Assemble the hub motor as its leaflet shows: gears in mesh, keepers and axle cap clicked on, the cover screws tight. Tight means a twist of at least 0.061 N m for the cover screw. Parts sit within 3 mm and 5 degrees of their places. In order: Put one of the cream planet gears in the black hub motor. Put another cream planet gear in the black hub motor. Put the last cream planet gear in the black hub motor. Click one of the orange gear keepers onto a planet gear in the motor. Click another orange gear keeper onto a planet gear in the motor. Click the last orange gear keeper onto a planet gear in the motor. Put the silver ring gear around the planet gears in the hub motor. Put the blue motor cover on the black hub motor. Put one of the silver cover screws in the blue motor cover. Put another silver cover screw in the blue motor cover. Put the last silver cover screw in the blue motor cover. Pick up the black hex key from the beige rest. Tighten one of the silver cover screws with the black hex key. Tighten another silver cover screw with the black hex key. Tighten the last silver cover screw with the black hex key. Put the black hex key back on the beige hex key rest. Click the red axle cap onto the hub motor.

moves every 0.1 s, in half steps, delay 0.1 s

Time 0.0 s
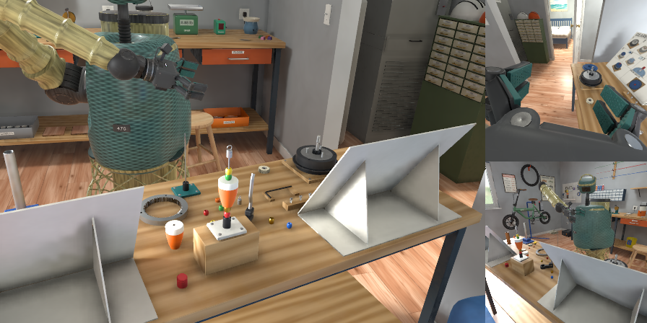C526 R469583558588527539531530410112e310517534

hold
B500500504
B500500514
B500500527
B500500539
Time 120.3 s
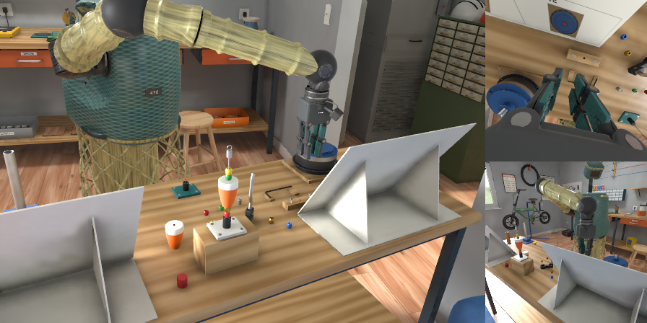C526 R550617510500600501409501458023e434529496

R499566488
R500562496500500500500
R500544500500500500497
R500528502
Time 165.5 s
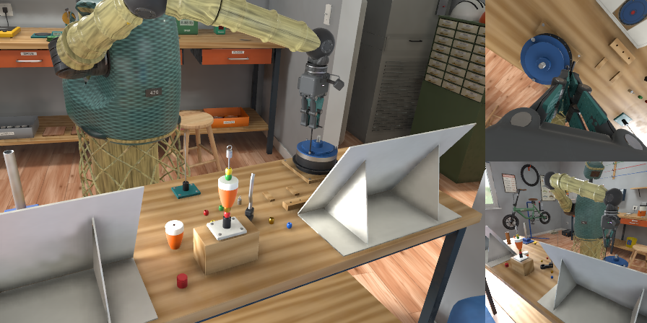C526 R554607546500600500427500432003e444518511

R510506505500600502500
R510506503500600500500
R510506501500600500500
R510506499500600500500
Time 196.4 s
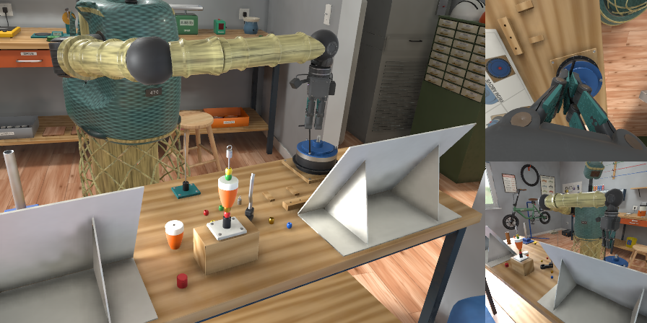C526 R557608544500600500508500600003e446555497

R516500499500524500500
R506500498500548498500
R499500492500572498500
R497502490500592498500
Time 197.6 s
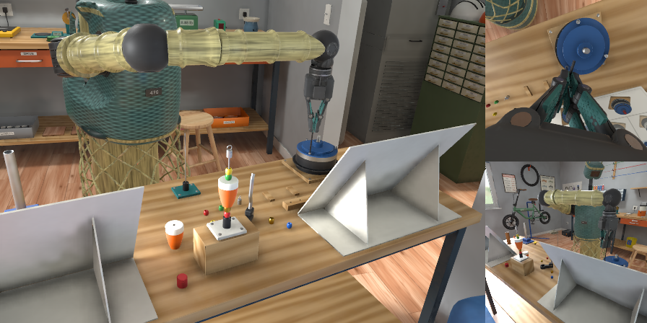C526 R556608541500600500599500489003e444548497

R492504505500600502500
R493504507500602502500e498484504
R495504508500602500500
R495504508500600500500
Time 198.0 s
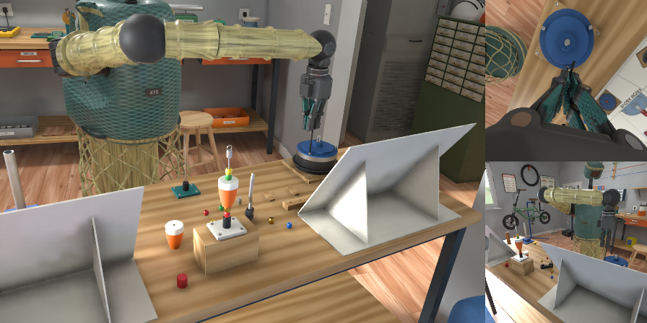C526 R554608542500600500555500417003e443543497

R497504508502600502500
R499504510502600502500
R501504510500600502500
R503504510500602502500
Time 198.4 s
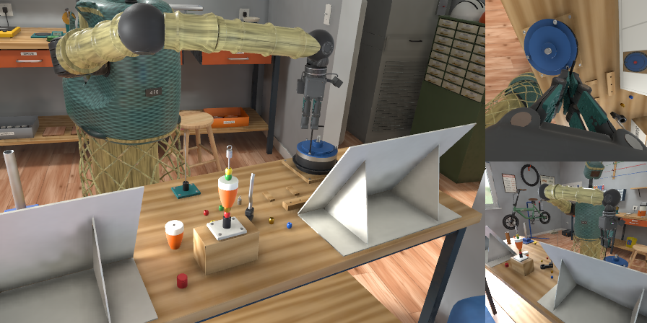C526 R554608544501600500481500402003e443537499

R505504510500602502500
R507504509502600500500
R507504507502600500500
R508504505502602500500
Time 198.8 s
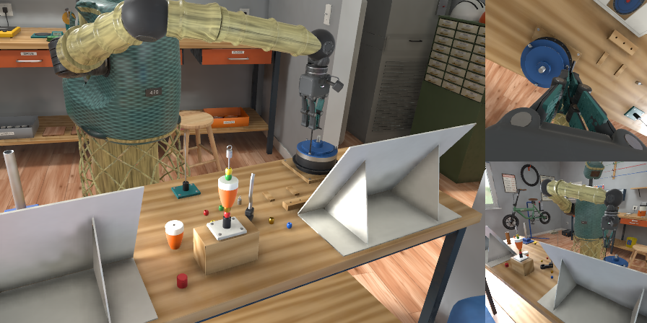C526 R555608546501600500418500443003e444530504

R510504503502602502500
R510504501500600502500
R510504501500600500500
R510504497500600500500
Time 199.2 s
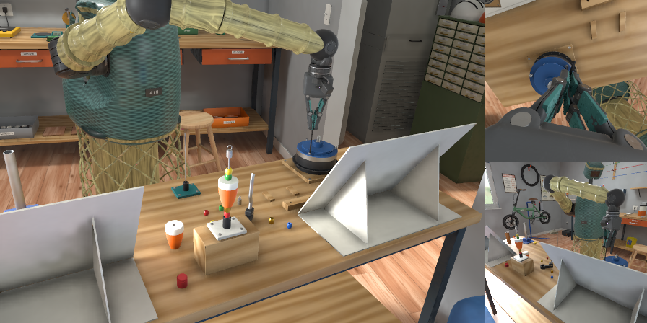C526 R557608546500600501400500508003e446523510

R510504495500600500500
R508504495498594500500
R504504498498558500500
R502504498500520500525
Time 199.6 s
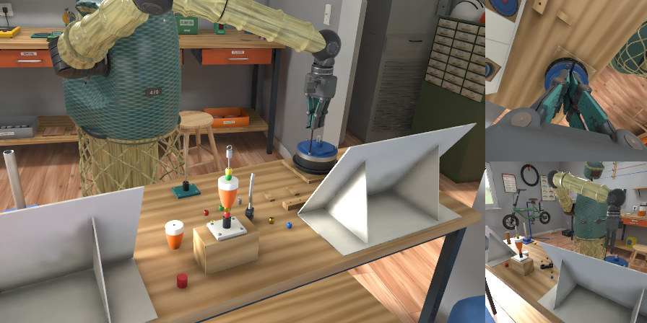C526 R559608545500600500440500580003e447516516

hold
R500502500
hold
hold
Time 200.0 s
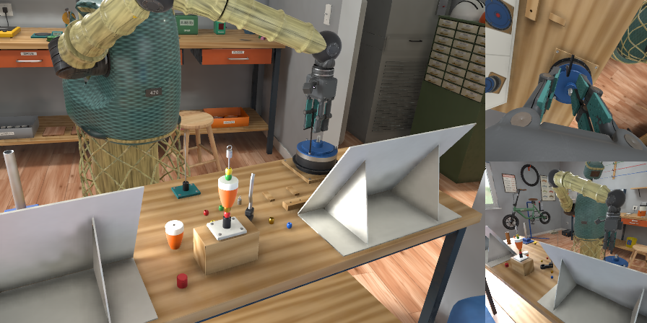C526 R559609545500600500447500585031e447515517

hold
hold
hold
R492486495500454500536
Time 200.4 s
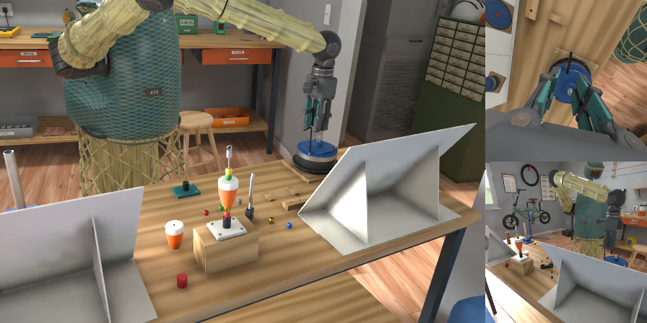C526 R559608545500600500447500585031e447515517

R483474489498410500500
R487474489498396500500
R496482496500394500500
R502492500500394502500
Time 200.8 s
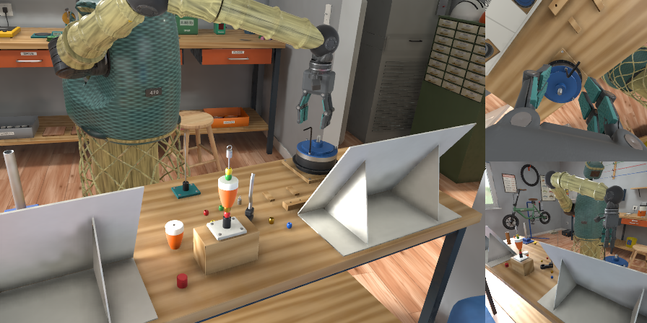C526 R556604544501600500411501545068e444518511

R500498500498396502500
R498500500500396500500
R500500502500394500500
R500500500500394500500
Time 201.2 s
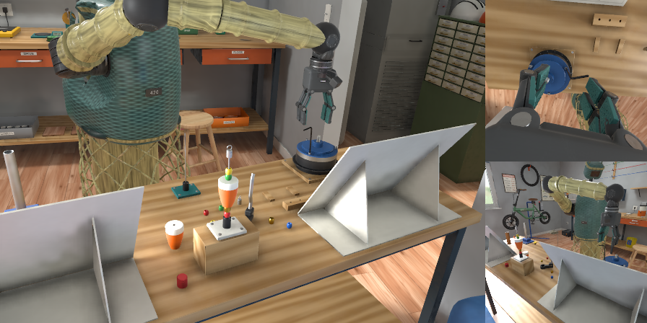C526 R556603544500600500403500476067e444526506

R500502500500396500500
R500500500498398500500
R500500500498398500500
R500500500500398500500e503536486
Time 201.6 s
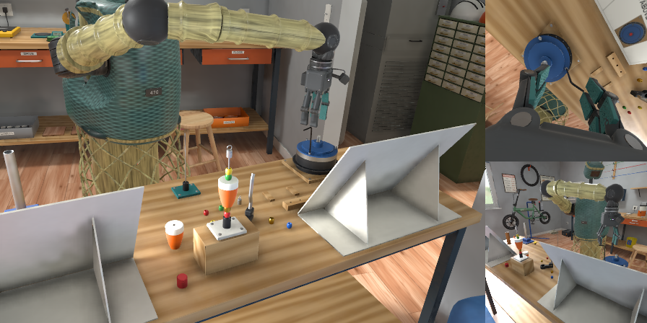C526 R556603543500600500450500413067e444533503

R500502502500400500500
R500502500500400500500
R500500502500400500500
R500498502498400500500
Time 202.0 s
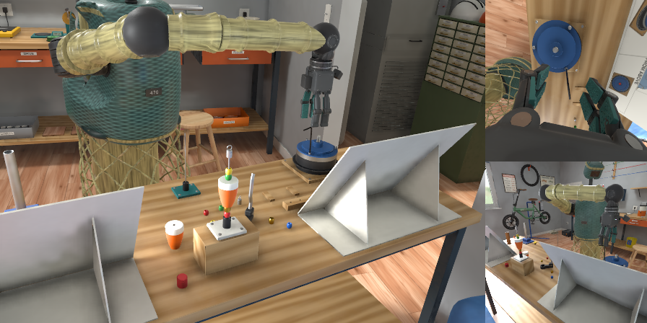C526 R556603543500600500535500406067e445540500

R500500500498400500500
R500500500500400500500
R500500500500400500500
R500500500498400500500
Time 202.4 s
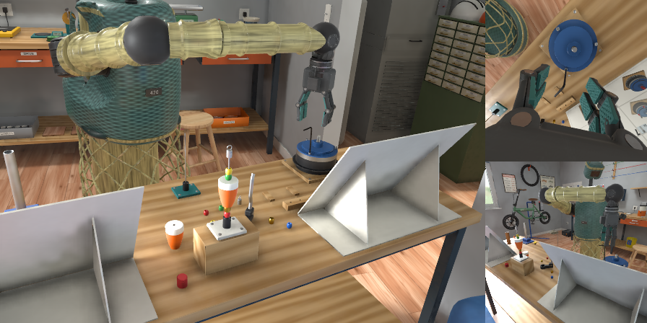C526 R557603544500600500590500457067e445545499

R500500500498400500500
R500500502500400500500
R500500500500400502500e502524496
R500500500498400500500
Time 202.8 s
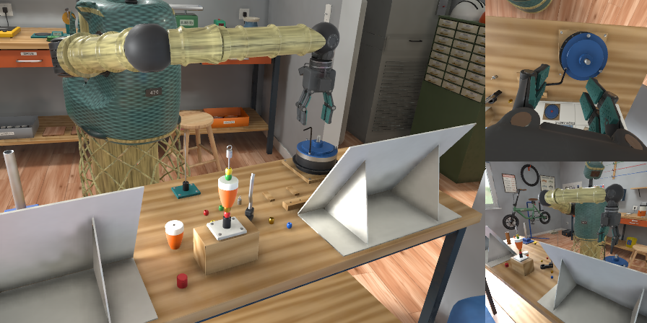C526 R557603544500600500594499533067e445549498

R500500500498400500500
R498502502500400500500
R500512502500400500500
R500520500498410500500
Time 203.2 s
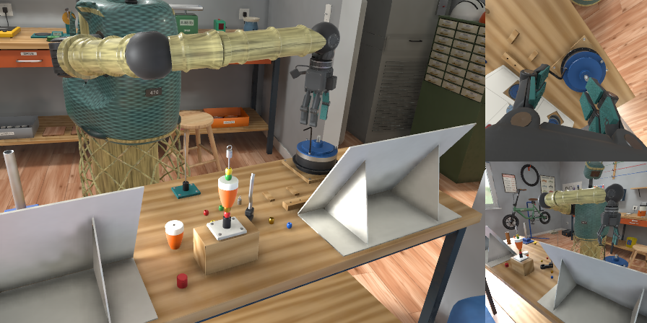C526 R556603543500600500553500585067e446553497

R500522500498446500500
R500518500500482500460
R500510500500498500460
R500504500500502500460
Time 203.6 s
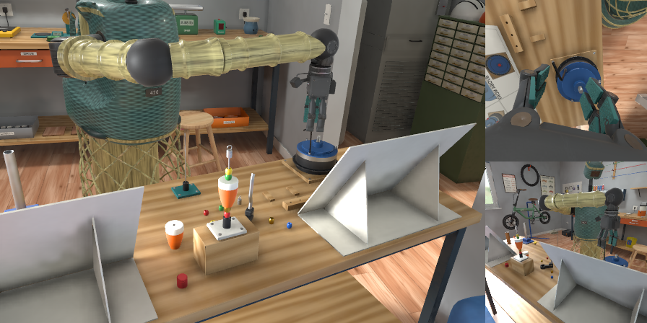C526 R556607544500600500503500600064e446556497

R500500500500502500460
R500500500500500500477
hold
hold
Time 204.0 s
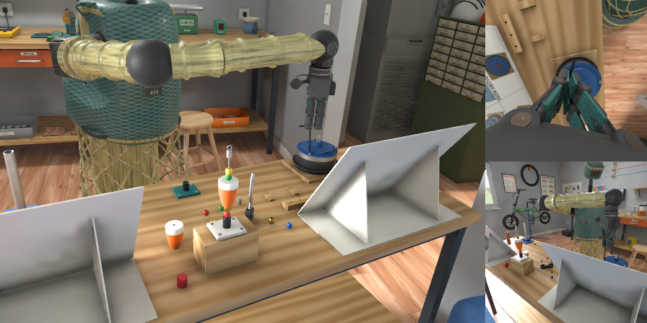C526 R557608544500600500503500600003e446557496

hold
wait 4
R510502501
R520502500500504500500
R518502501500524500500e511506509
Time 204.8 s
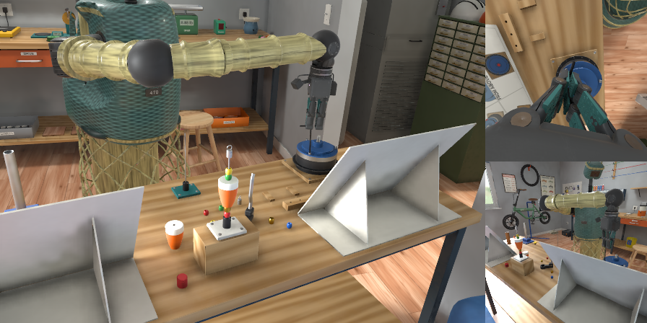C526 R558608543499600500503500600003e447557497

R508504497500548498500
R499504492500574498500
R495504490500592498500
R495506490500598498500
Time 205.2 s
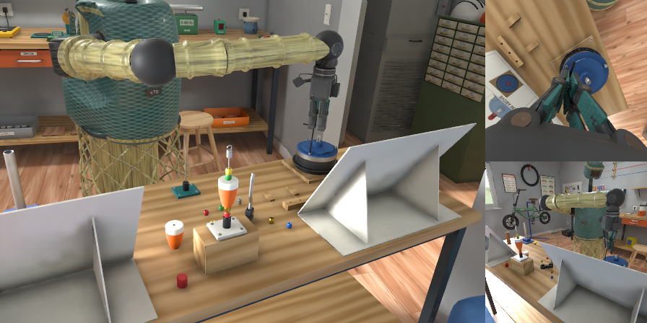C526 R559608542500600500545500589003e448556498

R493506493500600500500
R492506495500602500500
R492506495500602500500e492492495
R490506497500602500500
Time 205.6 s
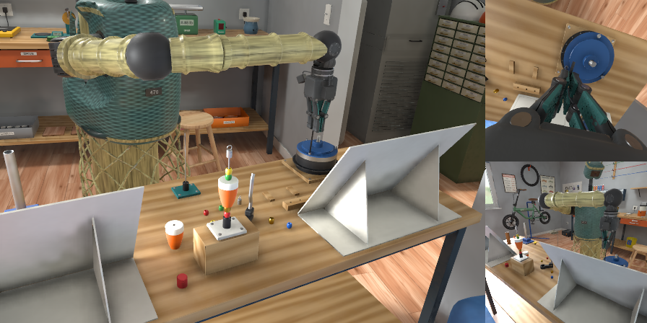C526 R558608541500600500590500543003e446553497

R490506499500596500500
R494506498500560500500
R498506498500522502500
hold
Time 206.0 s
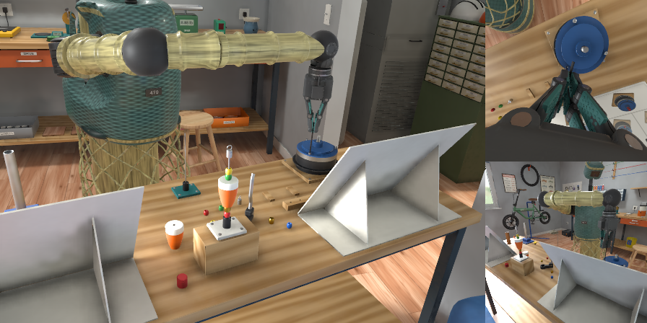C526 R556608541501600500598499481003e445550496

hold
R500504498500484500500
R502502500500468500500
R502502500500476500500
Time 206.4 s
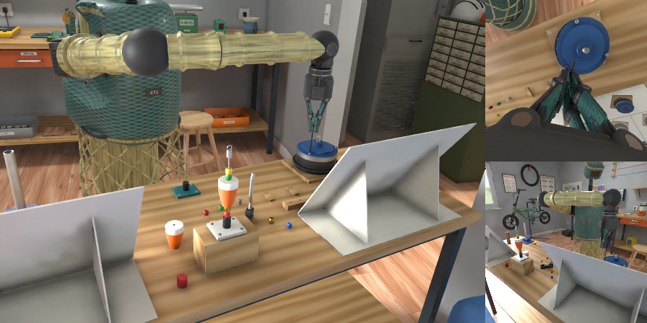C526 R556608541500600500599500489003e445551497

hold
R500498500
R500494500
R502484500
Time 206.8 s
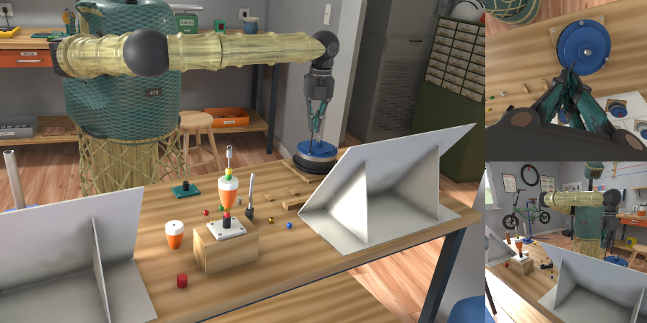C526 R557608541500600500600500496003e445551497

R504476504500498500500
R517474513500494500500
R532480521500492500500
R544492528498490500500
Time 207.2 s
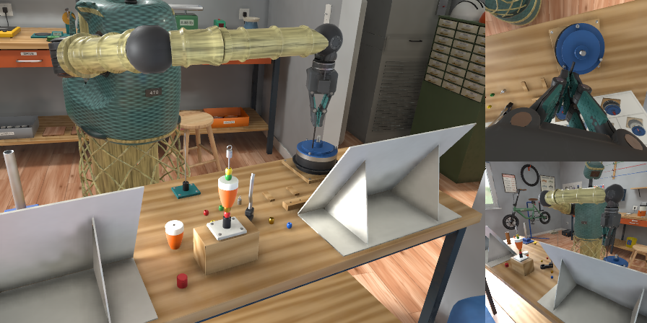C526 R559603542500600501600500499003e446549498

R547500534498490500500
R543508535500490500500
R535512529500492498500
R524510520500494498500
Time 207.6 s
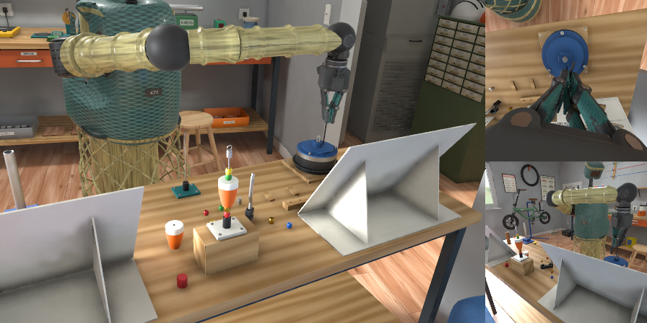C526 R568603548499600500600501506003e456550508

R513506513
R507502507
hold
hold
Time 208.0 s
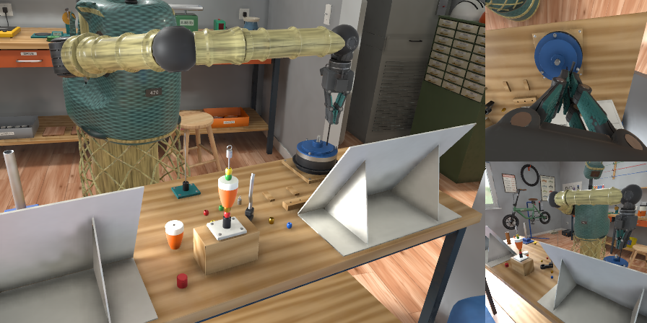C526 R572605552500600500600500508003e459551511

hold
R508500501
R518500505
R525500506
R529500506
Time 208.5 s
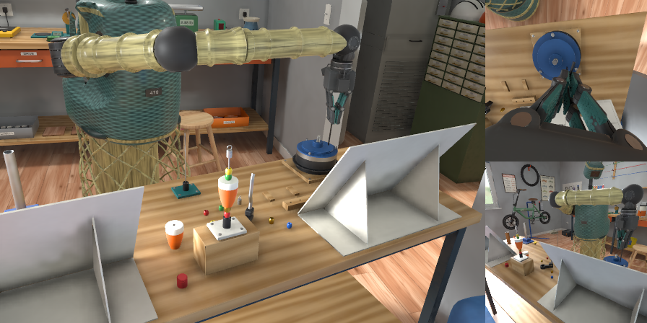C526 R573605552500600500600500508003e461551513

R524500504
R518502505
R510504503
R504504500
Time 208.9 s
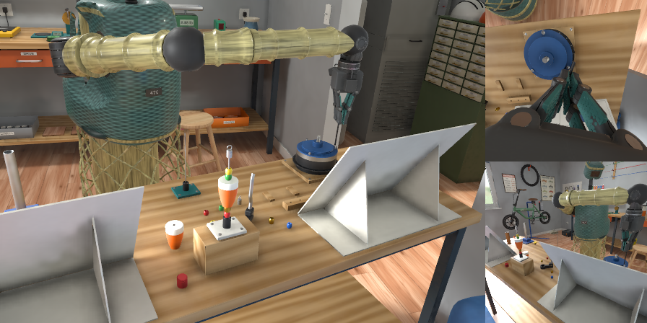C526 R579605553500600500600500508003e465552518

hold
hold
hold
hold
R500500500
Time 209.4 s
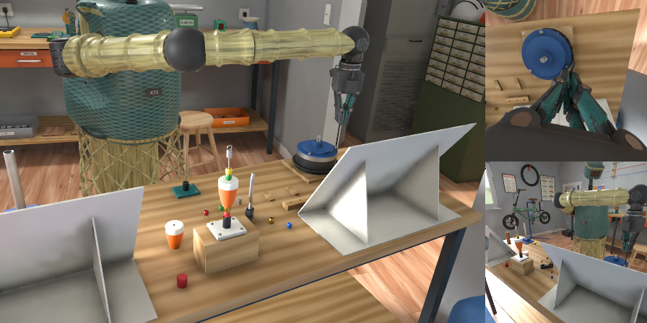C526 R580606553500600500600500508003e465552518

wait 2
R500502500
R498504500
R498504500
R500504500
hold
R500506500
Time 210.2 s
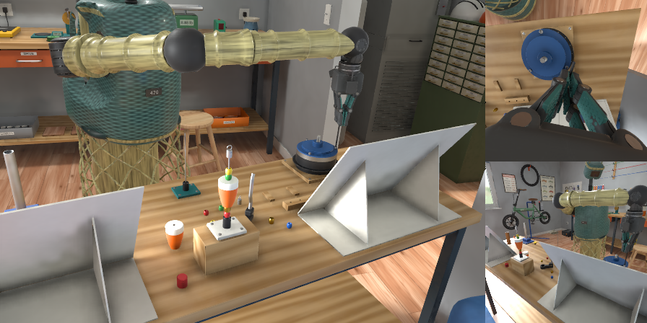C526 R580606553500600500600500508003e465552518

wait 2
R500502500
R500498500
R494496498
R484492497
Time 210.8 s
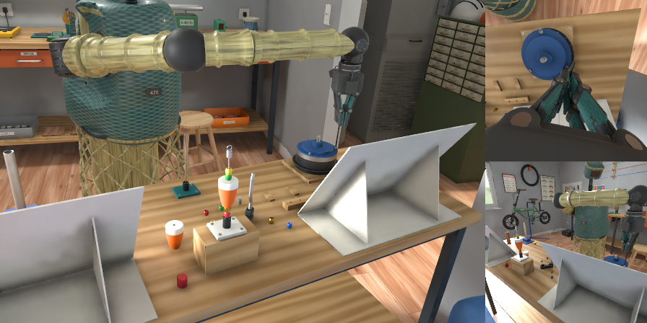C526 R580606553500600500600500508003e465552518

R475492494
R471494492
R473496492
R479496494
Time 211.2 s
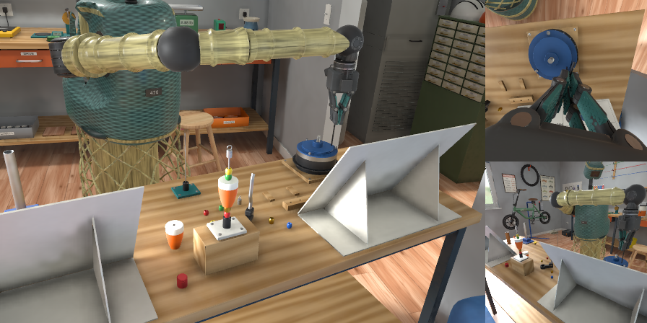C526 R575605552501600500600499508003e461551513

R490498499
hold
hold
hold
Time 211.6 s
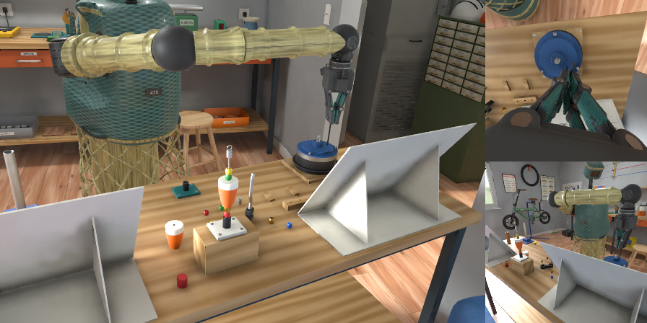C526 R572605551500600500600500508003e459551511

R508500501
R518500505
R525500508
R527500508
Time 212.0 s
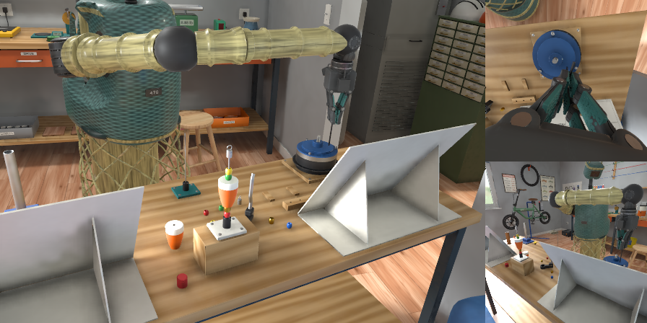C526 R574605551500600500600500508003e461551513

R525502506
R518502505
R510504503
R502504502
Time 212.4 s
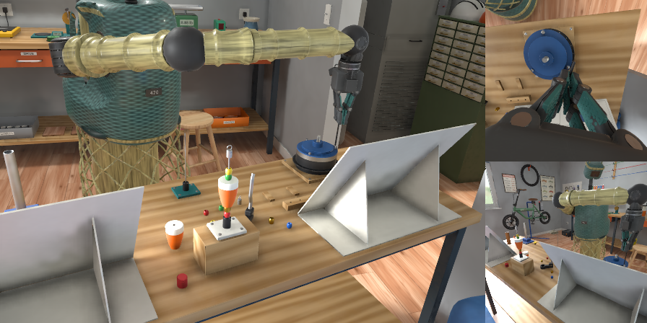C526 R580605553500600500600500508003e465552518

hold
R500500500
hold
R500500500
hold
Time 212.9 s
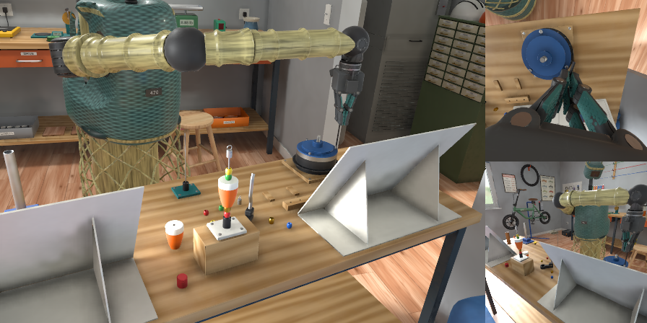C526 R580606553500600500600500508003e465552518

hold
R498500500
R498502500
R500504500
R500504500
R500504500
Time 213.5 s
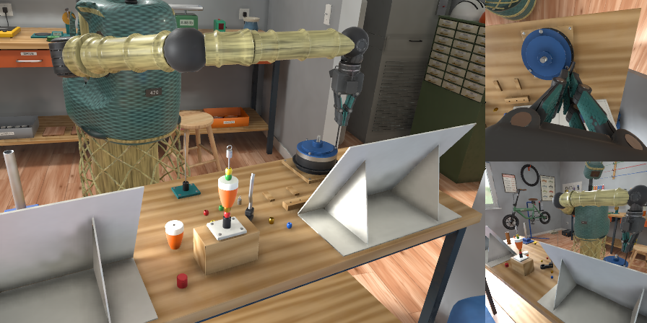C526 R580606553500600500600500508003e465552518

R500506500
hold
hold
hold
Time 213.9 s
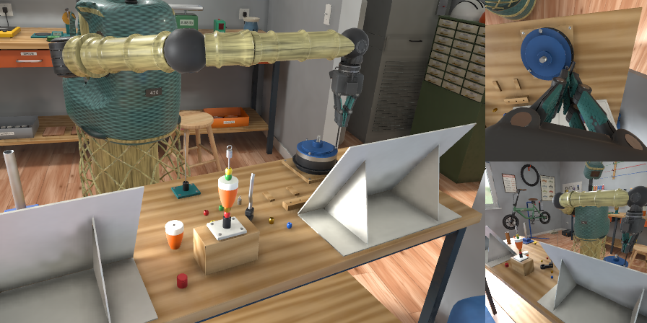C526 R580607553500600500600500508003e465553518

R496500500500524500500
R494502500500550500500
R494502502500572500500
R492502503500588502500
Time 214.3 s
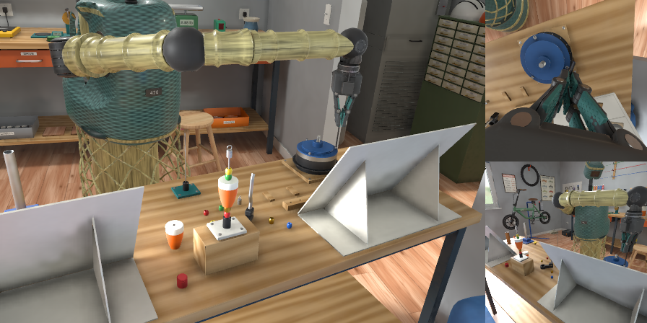C526 R579607553501600500598499482003e464552517

R492502503502596502500
R492502505502598500500e496494494
R493504507500598500500
R495504506500596500500
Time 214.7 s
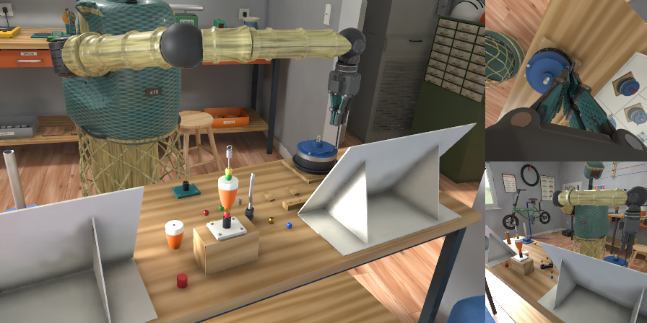C526 R577607554500600500561500421003e463550517

R497504506500596502500
R497504508500598502500
R499504508500600502500
R501504510500600502500
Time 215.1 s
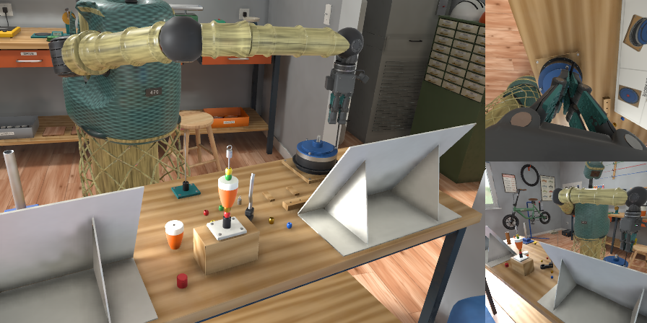C526 R577607555501600500491500400003e463546517

R503504508500600502500
R503504508500602502500
R505504508500602500500
R504504506500602500500
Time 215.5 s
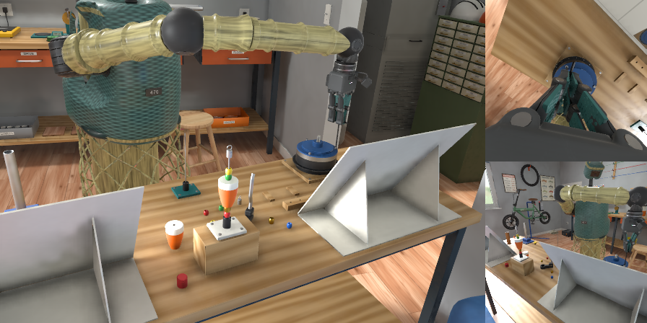C526 R577607557500600500424500435003e463541520

R506504505502602500500
R508504503500602500500
R510504503500602502500
R510504499500602500500
